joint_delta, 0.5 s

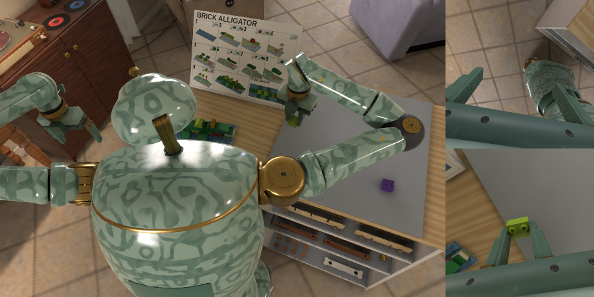R joints 122 73 -84 130 -123 125 48, 452 -309 118, 1 -1 -100, -55 -83 0, 30. L joints 55 127 -9 139 162 -101 65, 335 353 196, 0 0 -100, 0 -100 0, 110. Torso joints 102. Base. Camera -162 -183 857, 56 11 -82, 5 -99 -11

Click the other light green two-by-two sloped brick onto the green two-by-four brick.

R437249561457483511926470 L500499499500500500500500 B500500500
